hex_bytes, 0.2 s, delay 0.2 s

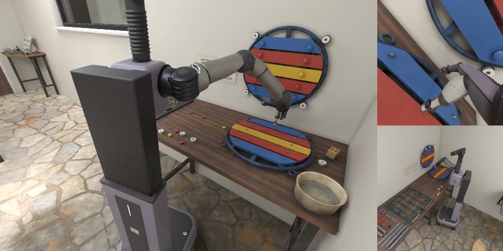R 501 516 910, -1 100 1, 63 0 78, 81, tips 12 -10 103, 20 89 104, 5 90 105, -9 34 56. Base. Camera 594, 0 51 86, 100 0 0

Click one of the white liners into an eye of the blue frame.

9A06AB80C80D8005C93C08008BD8087FF76380D8007687FE800800800800800800
